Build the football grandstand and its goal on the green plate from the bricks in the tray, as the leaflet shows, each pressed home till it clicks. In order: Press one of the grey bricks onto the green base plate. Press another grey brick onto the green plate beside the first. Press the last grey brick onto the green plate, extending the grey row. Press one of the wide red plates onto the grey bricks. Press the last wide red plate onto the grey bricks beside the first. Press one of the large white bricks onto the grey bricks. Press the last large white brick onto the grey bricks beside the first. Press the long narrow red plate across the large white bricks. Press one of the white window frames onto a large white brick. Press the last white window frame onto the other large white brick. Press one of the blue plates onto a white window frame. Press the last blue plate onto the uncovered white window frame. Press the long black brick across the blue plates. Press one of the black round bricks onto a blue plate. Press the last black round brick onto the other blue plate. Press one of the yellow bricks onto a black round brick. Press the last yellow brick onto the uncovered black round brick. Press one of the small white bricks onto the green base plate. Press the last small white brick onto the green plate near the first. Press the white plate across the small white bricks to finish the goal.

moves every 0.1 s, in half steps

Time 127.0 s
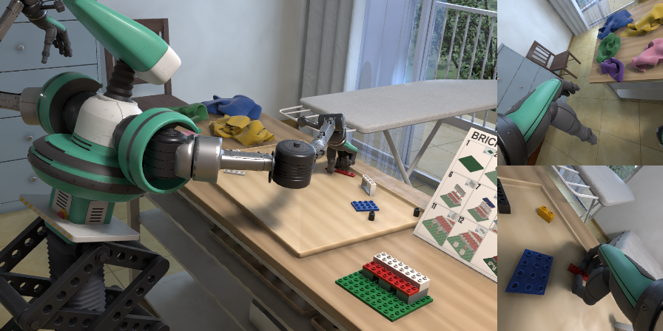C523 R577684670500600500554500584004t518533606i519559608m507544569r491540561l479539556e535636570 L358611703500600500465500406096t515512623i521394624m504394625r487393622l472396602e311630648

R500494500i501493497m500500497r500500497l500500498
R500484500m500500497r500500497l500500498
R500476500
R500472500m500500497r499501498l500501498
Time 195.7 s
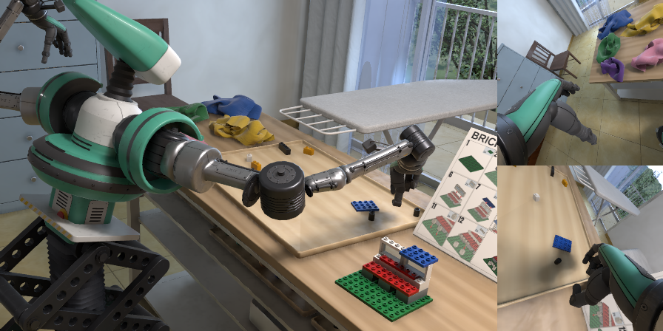C523 R600664585500600500511500599030t516516608i516578608m506544574r490540566l478539560e527634528 L358611703500600500465500406096t515512623i521394624m504394625r487393622l472396602e311630648

R470530595500468500500e522512547
R470532589500470500500
R471532580502474499500
R475534563500478500500
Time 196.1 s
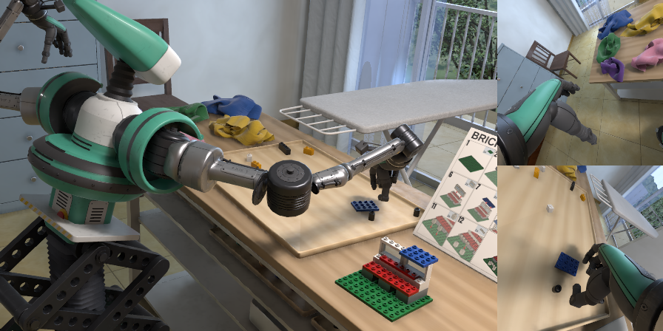C523 R594671604500600500489500599030t516516608i516578608m506544574r490540566l478539560e531637537 L358611703500600500465500406096t515512623i521394624m504394625r487393622l472396602e311630648

R481532546500484500500
R489526526
R494518513502496499500
R497508503
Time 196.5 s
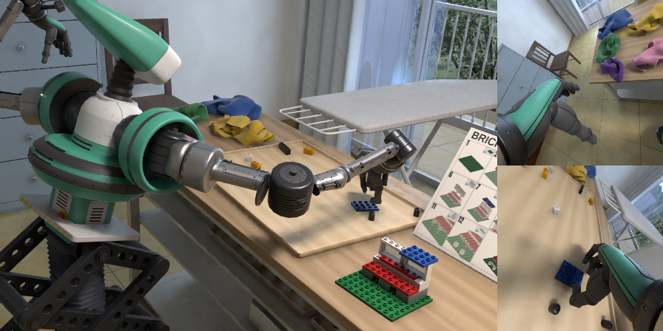C523 R591677611500600500481500598030t516516608i516578608m506544574r490540566l478539560e532639541 L358611703500600500465500406096t515512623i521394624m504394625r487393622l472396602e311630648

hold
hold
R505504496
R509510495
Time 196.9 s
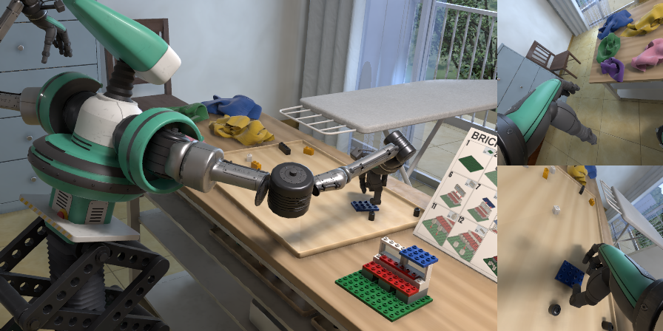C523 R592677611500600500481500598030t516516608i516578608m506544574r490540566l478539560e532640541 L358611703500600500465500406096t515512623i521394624m504394625r487393622l472396602e311630648

R507516495499500503500
R503520497
R500522500
R498520501
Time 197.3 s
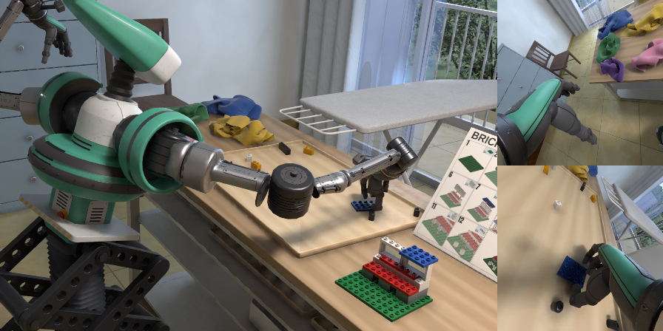C523 R592682610499600500481500598030t516516608i516578608m506544574r490540566l478539560e532641542 L358611703500600500465500406096t515512623i521394624m504394625r487393622l472396602e311630648

R500516500
R500512500
R500508500
hold
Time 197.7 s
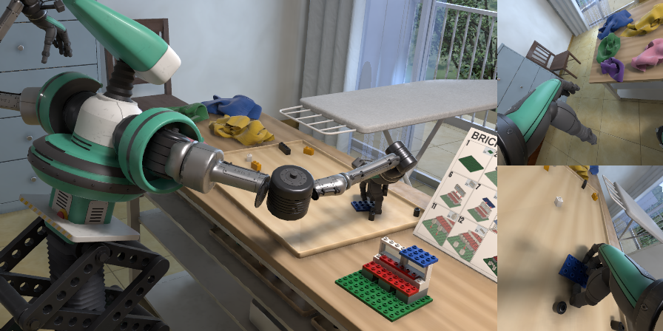C523 R592684610499600500481500598030t515516607i516578608m506544574r490540566l478539560e532642542 L358611703500600500465500406096t515512623i521394624m504394625r487393622l472396602e311630648

Rt500499500
hold
Rt501501499i500498500
Rt501504499i500495500
hold
Rt500501500i500499500
Rt500503500i500497499m500500499r500500499l501500499
Rt500506499i501494498m500500497r500500497l501500497
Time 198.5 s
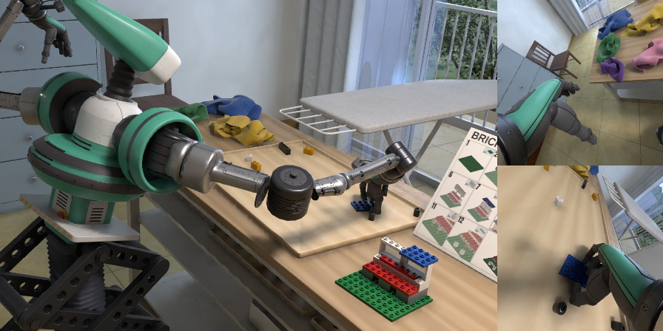C523 R592684610499600500481500598028t516518607i516576607m506544574r490540566l479539559e532642542 L358611703500600500465500406096t515512623i521394624m504394625r487393622l472396602e311630648

Rt500507499i501493498
Rm500500497r500500497l501500497
Rt501507499i501492499m500500497r500500497l501500498
R500498500m500500497l500500498
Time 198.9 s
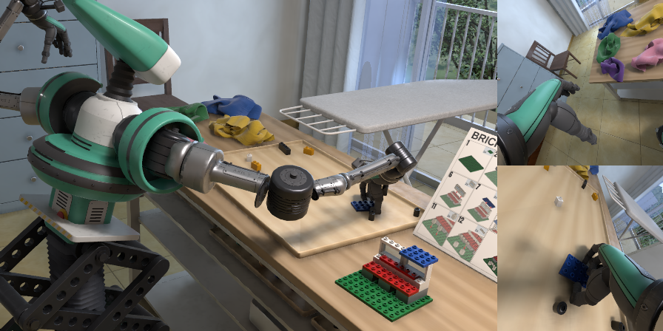C523 R592684610499600500481500598027t516518607i516576607m506544570r490540562l479539556e532642542 L358611703500600500465500406096t515512623i521394624m504394625r487393622l472396602e311630648

R500492500m500500497r500500497l500500498
R499486498
R499478498t500508498i501493498m500500497r500501497l500501498
R500472500
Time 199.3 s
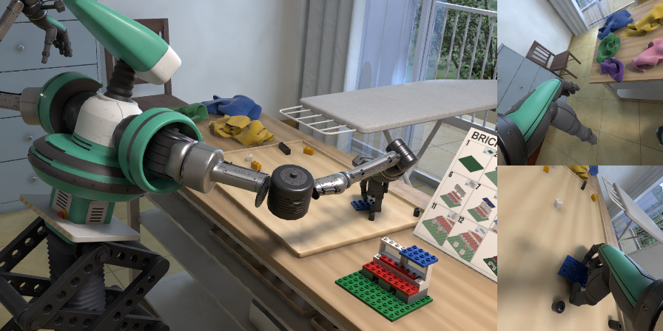C523 R592682610499600500481500598027t516518607i516575608m506544567r491540559l479540553e532641542 L358611703500600500465500406096t515512623i521394624m504394625r487393622l472396602e311630648

R500472500m500500497l500501498
R498476501r499501499
R500484500
R500490500m500501499r499501499l500501499
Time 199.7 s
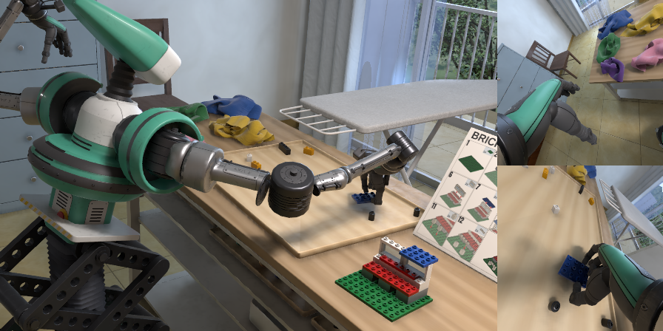C523 R592677610499600500481500598026t516519607i516576608m506544564r490541557l479540552e532640542 L358611703500600500465500406096t515512623i521394624m504394625r487393622l472396602e311630648

hold
hold
Rr500501499
R501498497
R505486492500504500500
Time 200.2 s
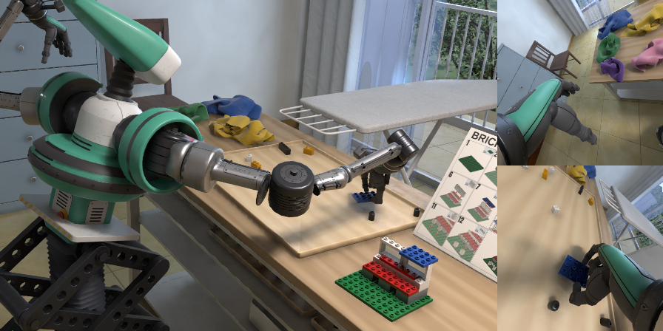C523 R593676610499600500481500598027t516519607i516576608m506545563r490543556l478541551e532640542 L358611703500600500465500406096t515512623i521394624m504394625r487393622l472396602e311630648

R512472480500508500500
R525464458500516500500
R536462437501522502500e493476477
R540462420501528502500e490478469
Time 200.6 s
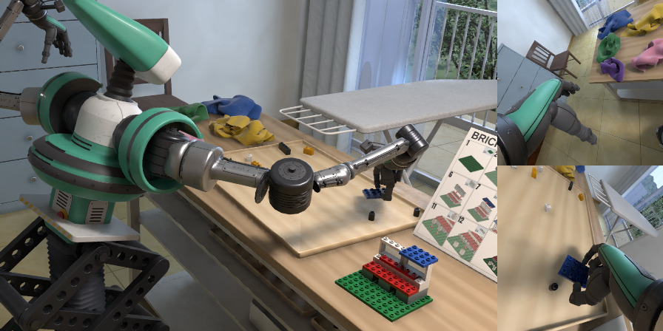C523 R598669600499600500494500600027t516519607i516576608m506545563r490543556l478541551e532637539 L358611703500600500465500406096t515512623i521394624m504394625r487393622l472396602e311630648

R539464412501532502500e489482466
R535468407501534502500
R529470403503536503500
R520472402503536503500
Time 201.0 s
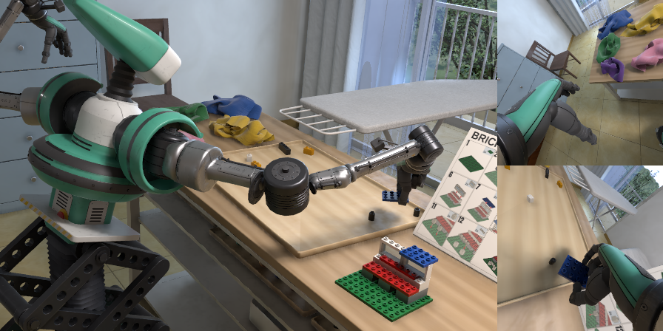C523 R605662580497600503519498598027t516519607i516576608m506545563r490543556l478541551e529633532 L358611703500600500465500406096t515512623i521394624m504394625r487393622l472396602e311630648

R514476402501536502500
R506478404501536502500
R497480403501536502500
R488482402503536501500
